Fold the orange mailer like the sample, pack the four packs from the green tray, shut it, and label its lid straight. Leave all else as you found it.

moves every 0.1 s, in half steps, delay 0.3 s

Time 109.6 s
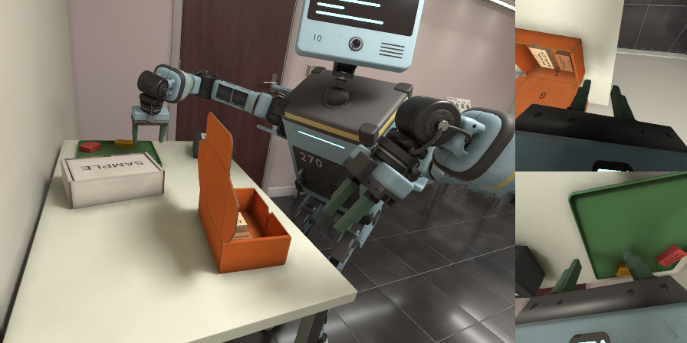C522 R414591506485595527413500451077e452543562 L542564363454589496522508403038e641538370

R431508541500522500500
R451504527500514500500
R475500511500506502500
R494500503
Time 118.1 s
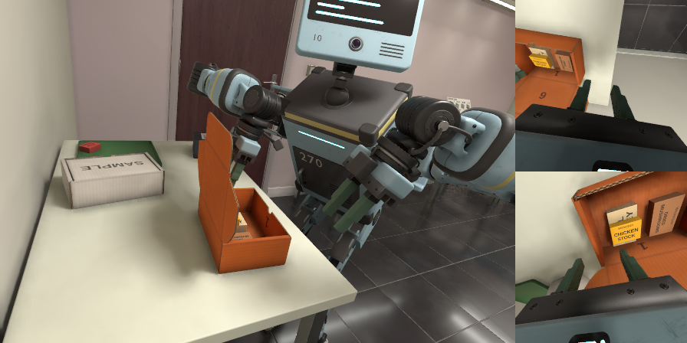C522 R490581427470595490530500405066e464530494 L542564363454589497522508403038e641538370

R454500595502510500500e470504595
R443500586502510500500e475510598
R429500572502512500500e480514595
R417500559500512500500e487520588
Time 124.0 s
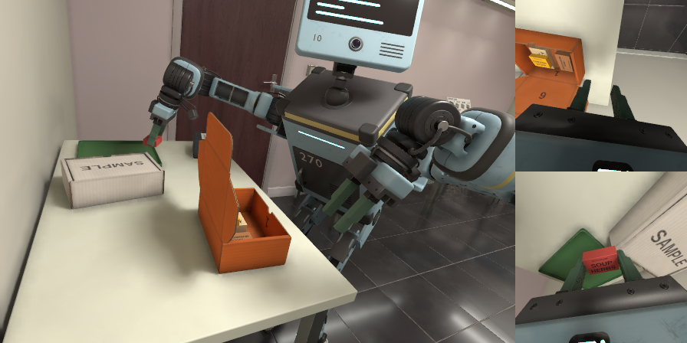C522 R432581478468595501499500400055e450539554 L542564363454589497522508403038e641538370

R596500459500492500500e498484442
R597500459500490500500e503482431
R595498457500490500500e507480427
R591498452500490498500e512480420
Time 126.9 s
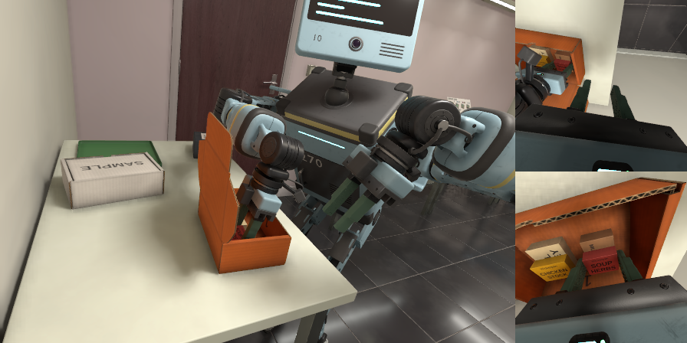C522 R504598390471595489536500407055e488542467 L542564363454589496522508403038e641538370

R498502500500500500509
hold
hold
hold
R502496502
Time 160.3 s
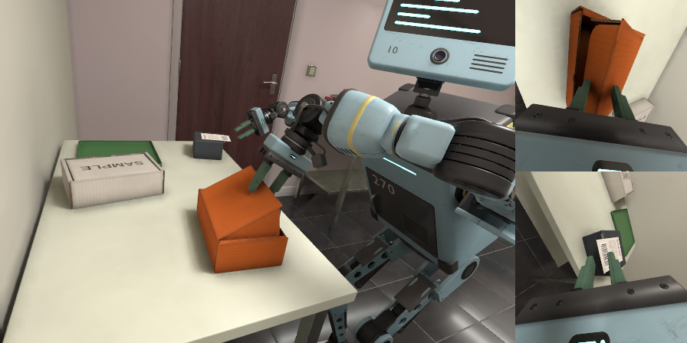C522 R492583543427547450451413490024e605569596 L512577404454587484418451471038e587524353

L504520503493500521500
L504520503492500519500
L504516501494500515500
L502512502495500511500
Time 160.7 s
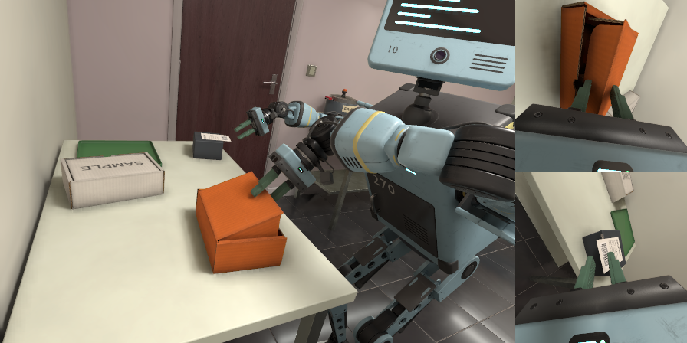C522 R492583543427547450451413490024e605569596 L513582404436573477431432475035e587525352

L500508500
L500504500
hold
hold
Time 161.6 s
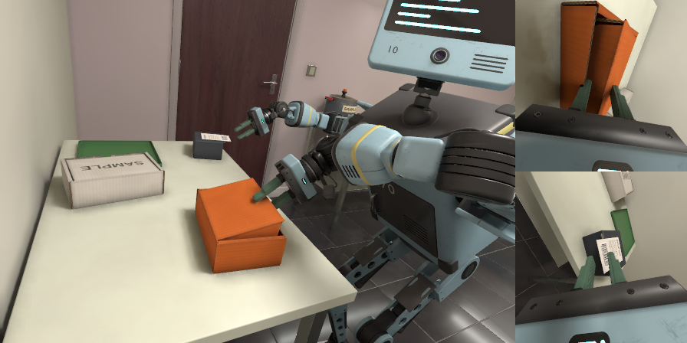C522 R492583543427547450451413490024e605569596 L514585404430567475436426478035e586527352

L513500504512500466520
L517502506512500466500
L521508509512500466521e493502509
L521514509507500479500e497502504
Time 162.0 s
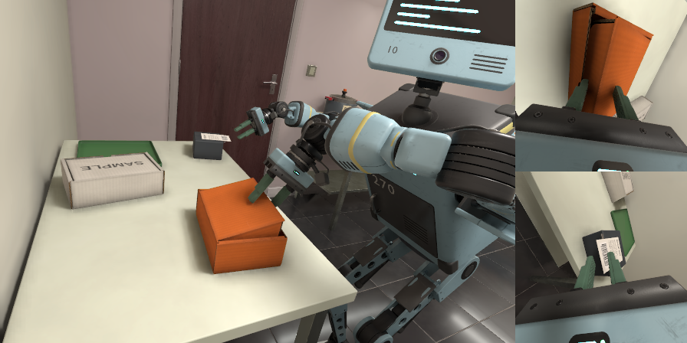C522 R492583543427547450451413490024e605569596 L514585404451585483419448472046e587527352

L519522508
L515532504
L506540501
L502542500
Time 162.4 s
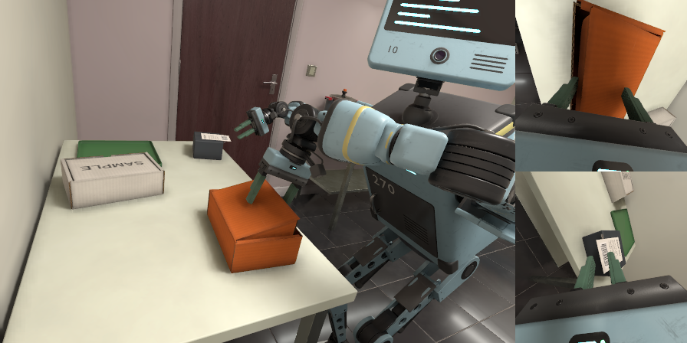C522 R492583543427547450451413490024e605569596 L518586406470595490410469469079e585527353

L502546498
L504542499
L504536499
hold
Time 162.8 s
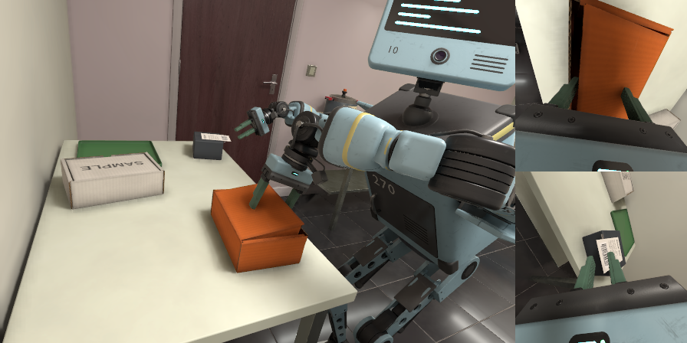C522 R492583543427547450451413490024e605569596 L520590406470595490410468469077e585529353

hold
hold
hold
L504514501501496494500
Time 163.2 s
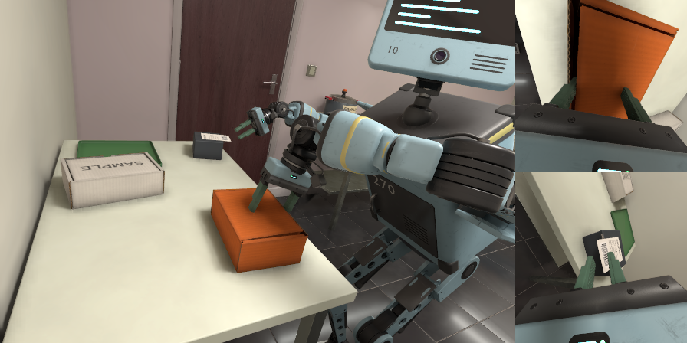C522 R492583543427547450451413490024e605569596 L520591406470595490410469469077e585530353

L503502504504492487500
L501496504508494481497
L500496500511496472500
L502500500512498468500
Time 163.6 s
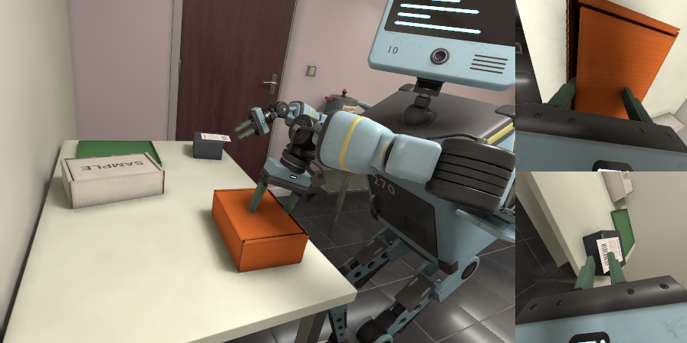C522 R492583543427547450451413490024e605569596 L520591407474596491410472467080e584531353

L502506500511500464500e481518525
L506510501515500460507
L510516503515500458500
L512522502511502464500
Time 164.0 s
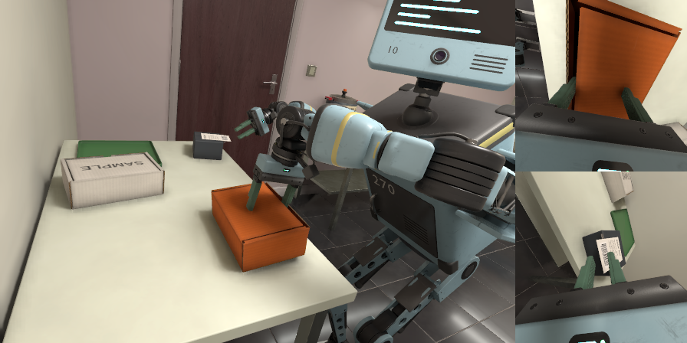C522 R492583543427547450451413490024e605569596 L519588407488599496408487464079e582532356

hold
hold
hold
hold
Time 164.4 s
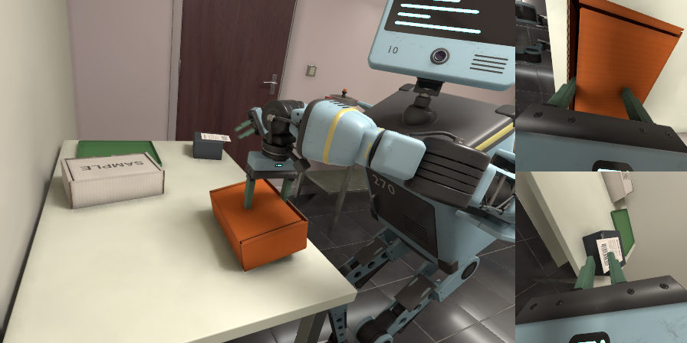C522 R492583543427547450451413490024e605569596 L518586406499600501407500463080e580533359

L517530504503500479500
L517532506502500484500
L517532506500502488500
L519532506501502490500
L517530506499502494500e500504498
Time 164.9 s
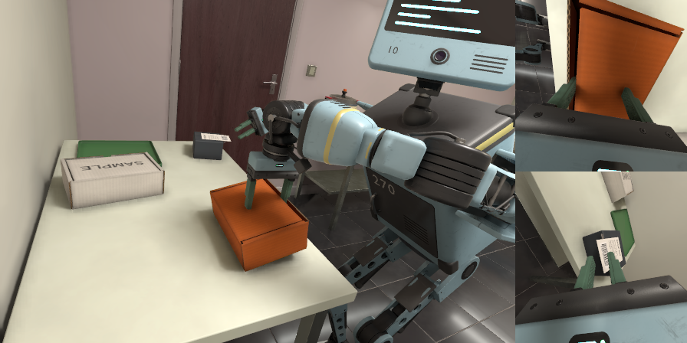C522 R492583543427547450451413490024e605569596 L518586407498600501407498463080e580533359

L517528506497502496510
L515526506497502496500
L515522504499502494500
L508516503499500496500
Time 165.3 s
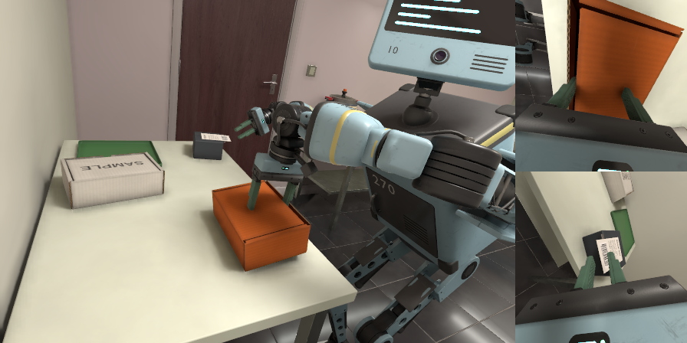C522 R492583543427547450451413490024e605569596 L520588408490599497407490463080e582531357

hold
L506512501501500494492
hold
L504510499
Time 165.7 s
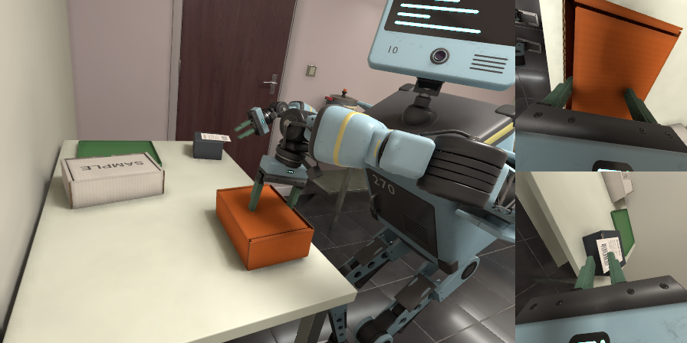C522 R492583543427547450451413490024e605569596 L522590408486599494408485464090e583531356

hold
hold
hold
hold
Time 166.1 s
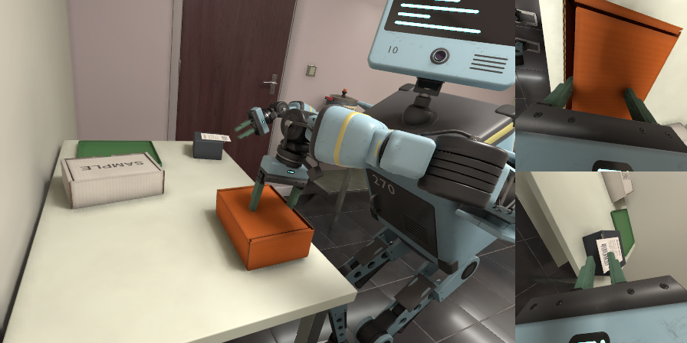C522 R492583543427547450451413490024e605569596 L522590408485599494408484464088e583530356

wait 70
R511492478499498494476
R526484452496496488500e492494501
R535480429494494485500e486492502
R539478414493494481500e472484502
R534484405493494477500e452476500
R525492402491494475500e435474496
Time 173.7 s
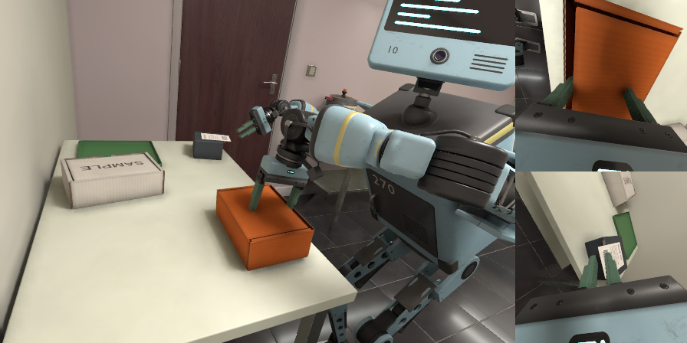C522 R495581538430549448447415490008e604568596 L522590408485599494408484464088e583531356

R519496399491492475500e425470494
R517498397491492475500e418470487
R517500397491492477500
R515500397491494479500
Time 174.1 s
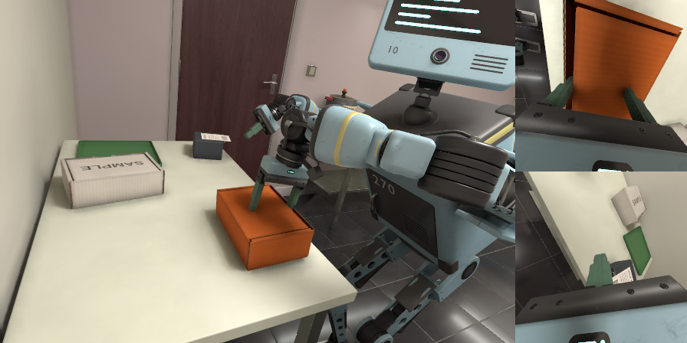C522 R503578518442557442435425492000e594564596 L522590408485599494408484464088e583531356

R516502395491494477500 L504512499501502492504
R516498395491494477500
R515498395491492477500
R515500397491492477500
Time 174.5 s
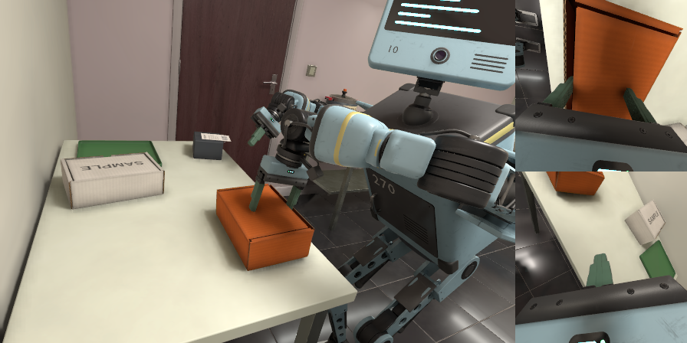C522 R506577495456562435423437493000e576556592 L522590408485599494408484464088e583530356

R515500397491494477500
R517500397491494477500e425470433
R517498397491494477500e428470425
R515498397491494477500e433476422
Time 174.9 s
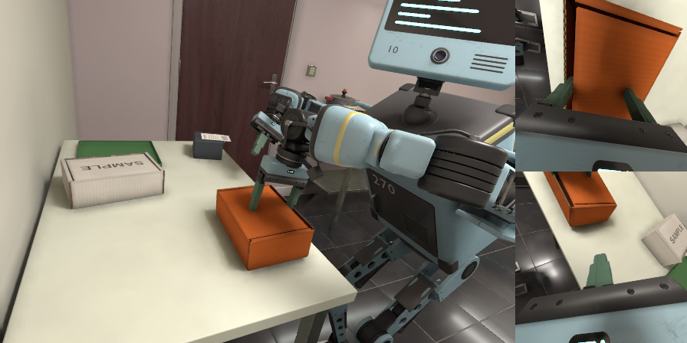C522 R510577471471564429413451492000e556549582 L522590408485599494408484464088e583530356

R517504399491492477500e439486419
R521510402491492475500e447492422
R528520406491494477500e452506424
R531528411491494481500e456514425
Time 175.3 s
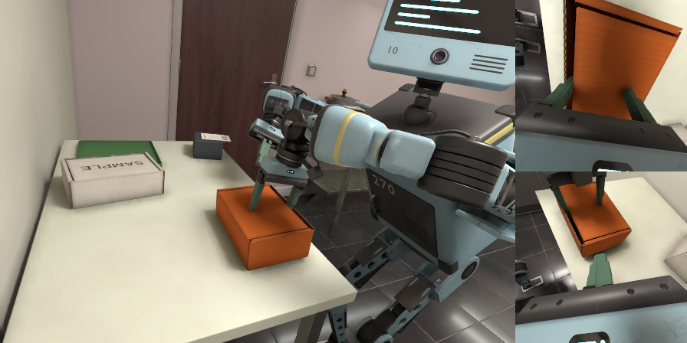C522 R514577448486563424406467490000e539543566 L522590408485599494408484464088e583531356

R527526428494496485500e470508439
R522526451496498486500
R509518475 L502512500503500492500
R501520494498498498500
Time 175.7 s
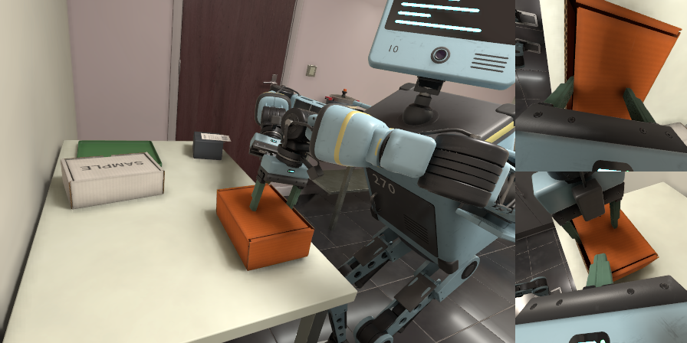C522 R520581427501559420402483487000e528543548 L522589408486599494408484464086e583530356

R500522498
R498524502
hold
R499522504 L500508498
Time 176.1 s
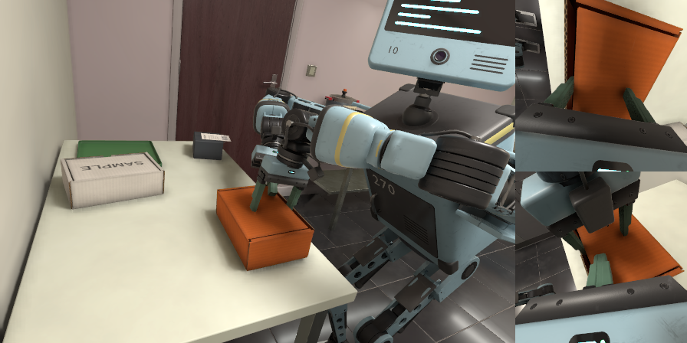C522 R523584420505557418402488486000e526546542 L522590408484599494408483464086e583531355

hold
hold
R498526502 L500506500501500490500
R498530502 L502502500501498492500
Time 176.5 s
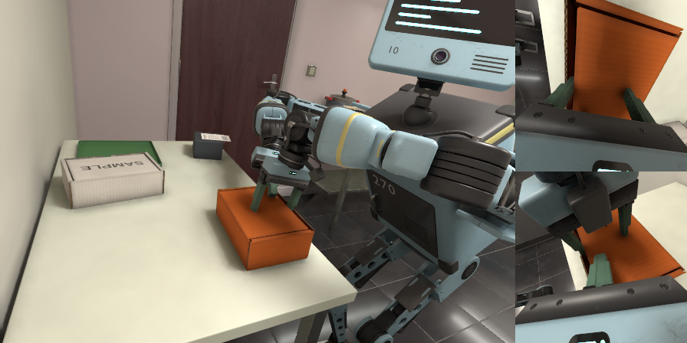C522 R523585420505555417402488486000e526547543 L522590408483598494408482465086e583531355

R499530504 L504498501501498494500
R499530504 L504492501
R499528504 L504486501501498492500
L506482501
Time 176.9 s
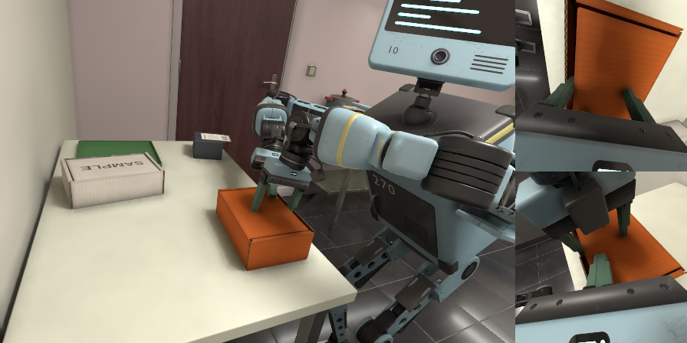C522 R523585420505555417402488486000e526547543 L523591409481598493409479465086e583530355

L506476501
R503530506 L506472501
L506470501
L506470501
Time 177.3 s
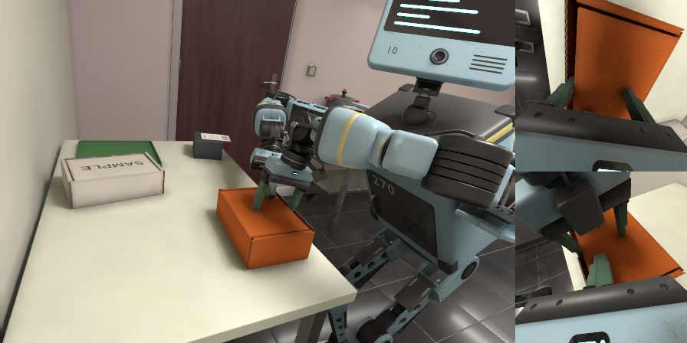C522 R522585420505554416402488486000e526547543 L523590409480598491409478464085e583530355

L504470501
L504472501
L502474502e503484506
L503476504
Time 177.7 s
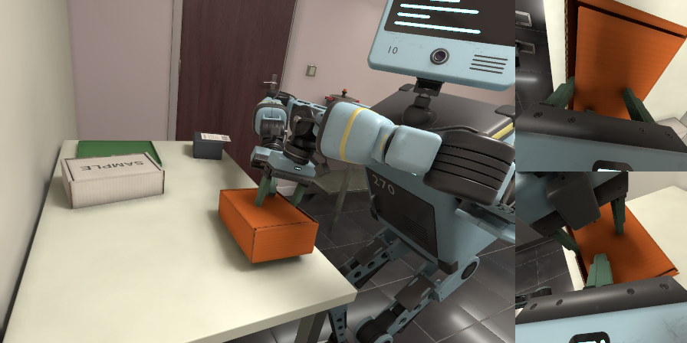C522 R522584420505553416402487486000e526547543 L524587409480598491409479465085e584528355

hold
hold
hold
L500484502505498493500
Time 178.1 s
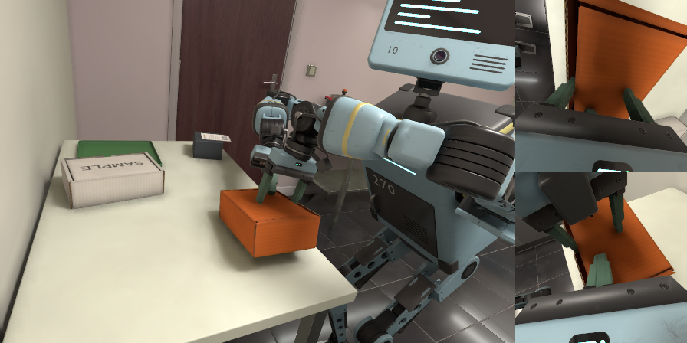C522 R522583421505553415402487486000e526547544 L525585409481598491409479465084e585526355

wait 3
L502490502506498487500
L502494502510498483500
R506546497 L504500501513496476500
L506506503514496468500
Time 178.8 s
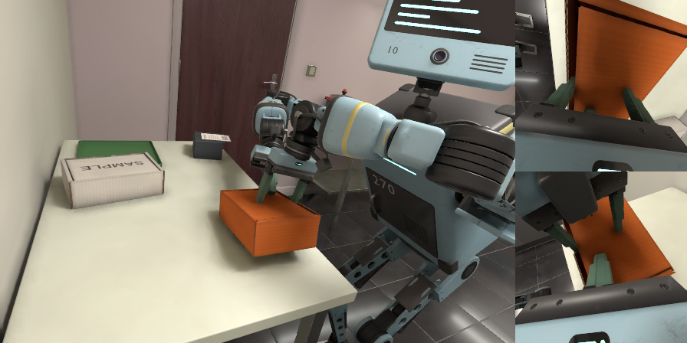C522 R522583421505553415402487486000e526547544 L525585409481598491408479466084e584526355

L507510505515498464500
L509514507515500462500
R504552501 L509518509517504459500
L508518511517508457500
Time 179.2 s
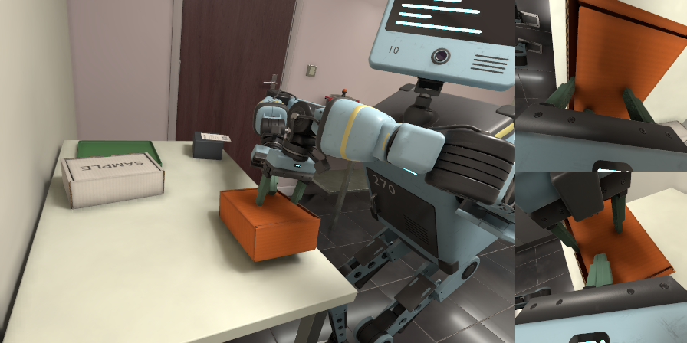C522 R522583420504553415402487487000e526547544 L524586408486599494408485463084e584528355

R506554503 L508512511515506460500
R508556503 L509512511515506460500
R508558503 L511512511515506460500
L511512511517506457500
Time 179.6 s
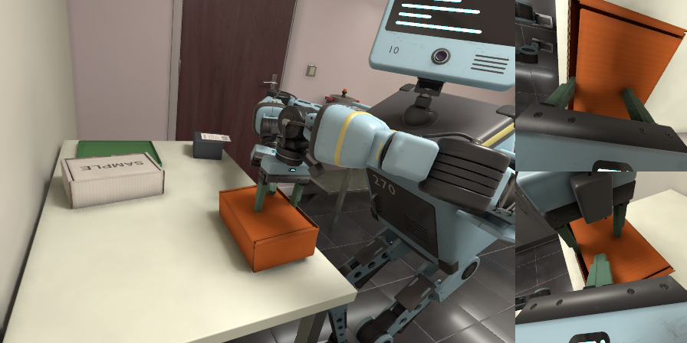C522 R522583420504553415402486487000e526547543 L524588408495600499408495461084e583531355

hold
hold
hold
hold
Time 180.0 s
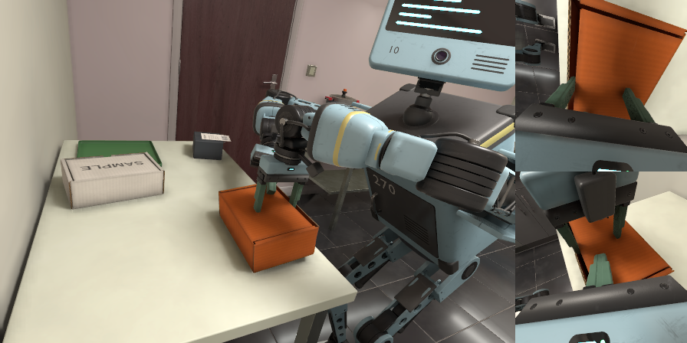C522 R522582419503552414402485487000e526547543 L524587407497600500408497461084e582532356

hold
R511556505 L513514510512506466500
R511550505 L513516510509506475500
R510542503 L511514507506506481500e491510509
R508532501 L511514505502506488500e497502504
R506524501 L508512503499506494500
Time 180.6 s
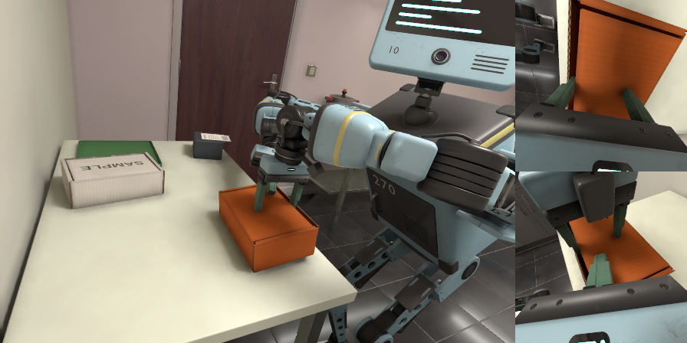C522 R522583420504552415402486487000e526547543 L524588408495600499408495461084e582532355

R504514501 L506510501498504498500
R503508504 L504508499498504498500
R503504504 L504508499498502498500
R504496503 L504506499498502498500
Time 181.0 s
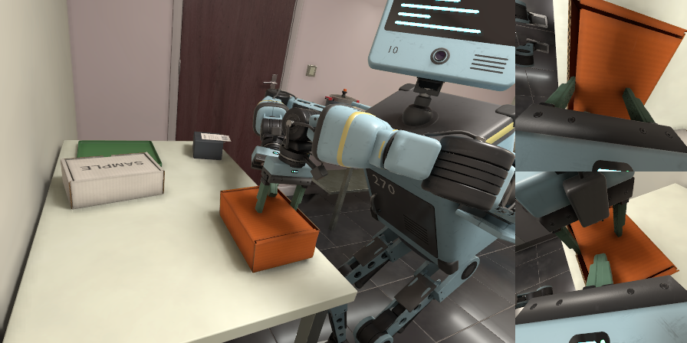C522 R523584420505555417402488486000e526546542 L525589408490599497408490462084e584530354

R509486507
R520484512
R530490516 L502506500
R533498518e510484513
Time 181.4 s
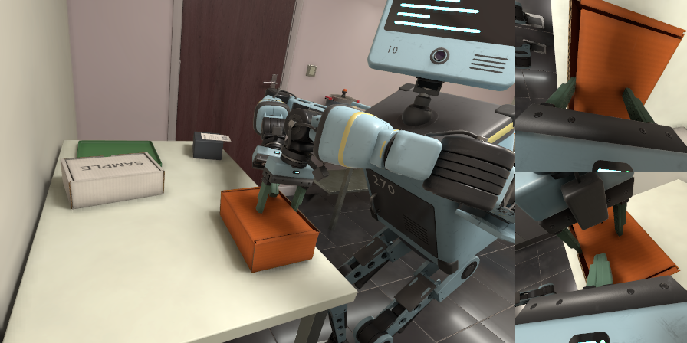C522 R524584420506557418402489485000e526546542 L526589408489599495408488463083e584530354

R528502514e506490513
R515502508e503500510
Re502498502
hold
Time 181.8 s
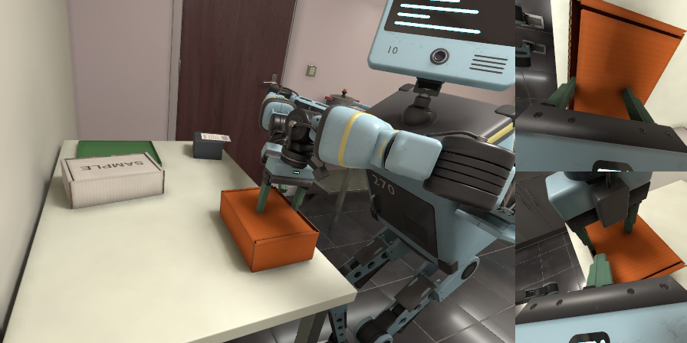C522 R530582423506557418402489485000e527543545 L526589408488599495408487463083e584530354

R500500500
hold
hold
hold
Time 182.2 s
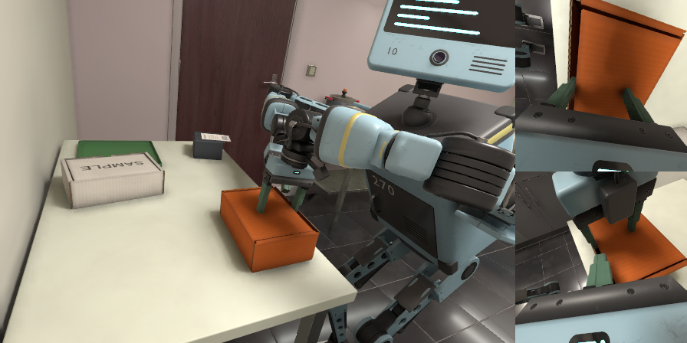C522 R532582424506557418402489485000e528543546 L526589408488599495408487464082e584530354

hold
hold
R502502500
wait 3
R508508497
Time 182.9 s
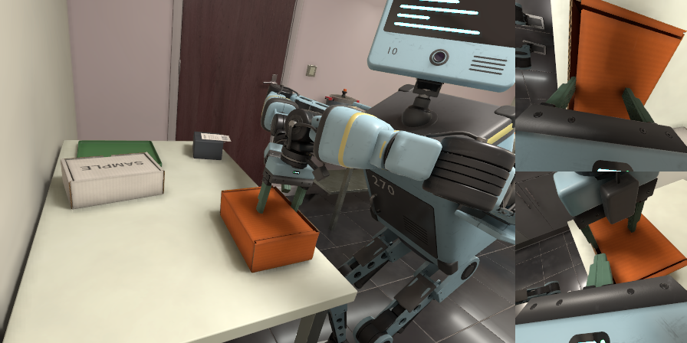C522 R532582424506557418402489485000e528542546 L526589408488599495408487464082e584530354

R516518496
R512522496
R506522497
R502522500
R502524500
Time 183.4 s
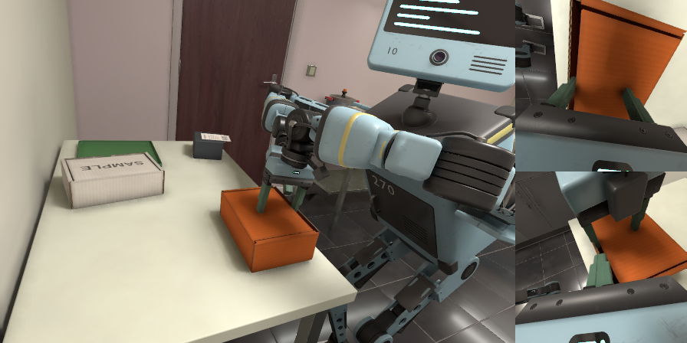C522 R534584424506557418402489485000e527543545 L526589408488599495408487464082e584530354

hold
hold
R498512498
hold
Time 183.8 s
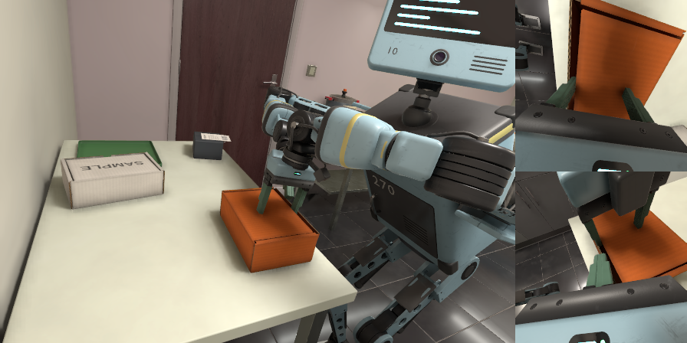C522 R535586423505556418402488485000e527545545 L526590408486599493408484465082e584530353

hold
hold
L500500500
L500496500
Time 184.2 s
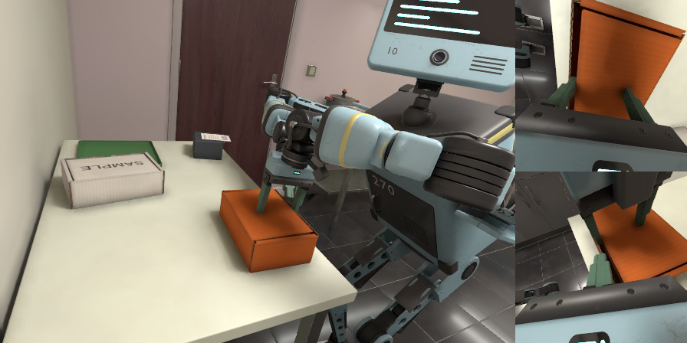C522 R535587423505556418402488485000e527545545 L526590408488599494408487464083e584530354

L500490500
L500486500
L500486500
L498486502
L498488502
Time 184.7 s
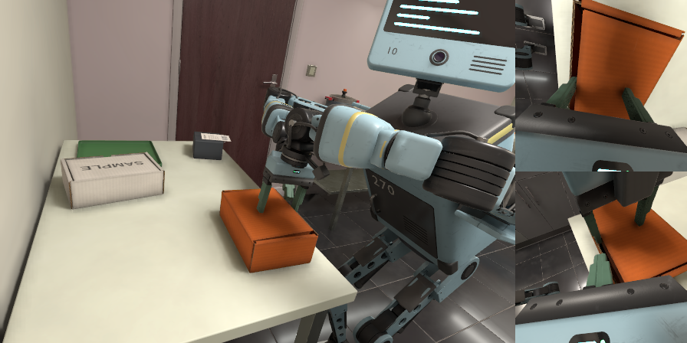C522 R535587423506556418402488485000e527545545 L526589407489599495408488464082e584530354

L498490500
L498490498
L498490498e502488502
L498494500
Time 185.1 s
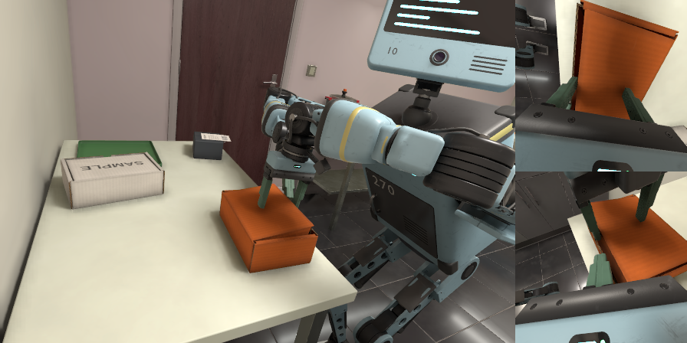C522 R534587423505556418402488485000e527545545 L526586408490599495407489464082e584529354

L498498500
hold
L500500498
hold
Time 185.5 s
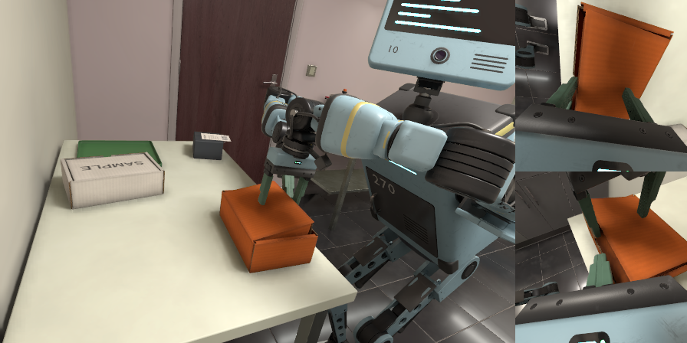C522 R534587423505556418402488485000e527545545 L526584408490599495407489464082e584527355

hold
hold
hold
R502502502 L513500504501498504500
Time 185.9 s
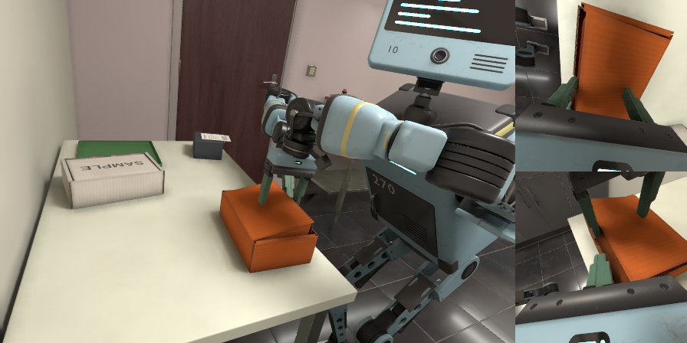C522 R534587423505556417402488485000e527545545 L526584408490599495408489464082e585527354

R504496501 L525500509499498506500
R511492507 L534502512497498508500
R518492512 L532508512497500508500
R515502510 L523518509
R508512503 L515524506500500500500
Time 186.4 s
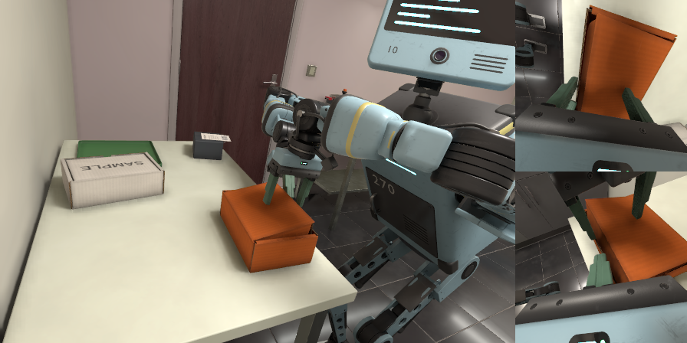C522 R535587424506557418402489485000e527544545 L530584409487599494408486463082e586527353

L506528503
R502504500 L502528502
L500522500e500504498
L500518500
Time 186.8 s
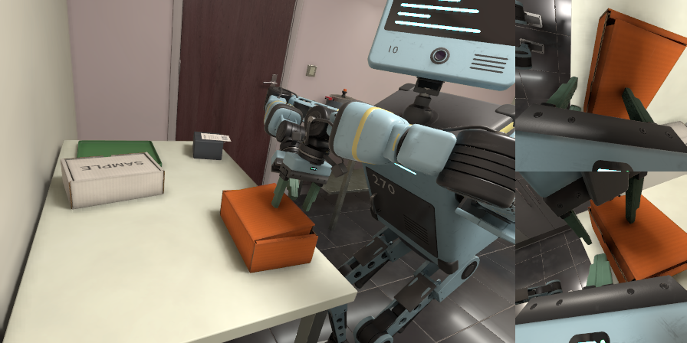C522 R538587425506557418402489485000e527545547 L534587411484598493409482463082e587527351

R498500500 L500512500
hold
hold
hold
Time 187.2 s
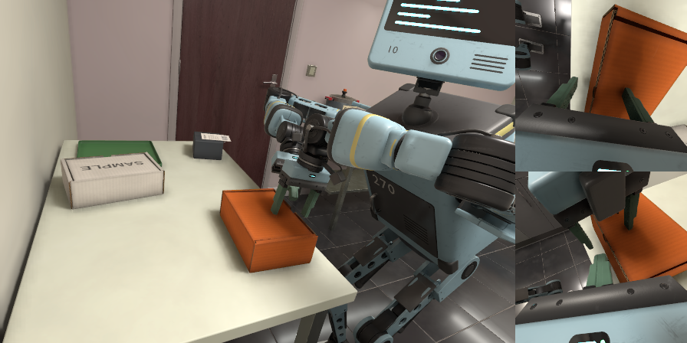C522 R538588425506557418402489485000e527545546 L535591411483598493409482463082e587528351

hold
R489490524503502506524 L500508500
R478480549506504513500 L500512500
R467472571508506517500e537482568
R460472582509508519500e548482574 L500508500
R455480589511508523500 L500486500
